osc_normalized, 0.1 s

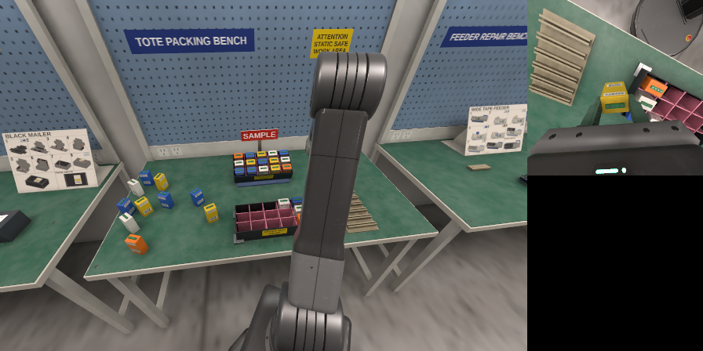R 536 26 147, 0 0 -100, -87 50 0, 45. Base. Camera -89 32 727, 72 29 -63, 38 -93 0

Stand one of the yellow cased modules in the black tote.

[-0.058, 0.111, 0.074, 0.000, -0.001, -0.157, 0.38, 0.000, 0.000, 0.000]
